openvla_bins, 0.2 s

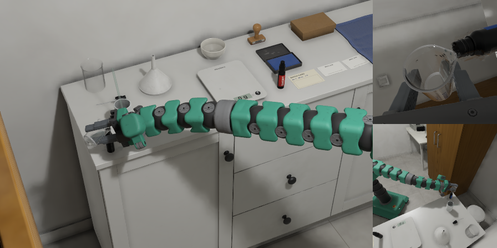R -270 32 1801, -96 22 18, 29 69 66, 45. Camera 1339, -3 -74 -68

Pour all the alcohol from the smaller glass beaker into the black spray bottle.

128 128 127 124 126 130 69
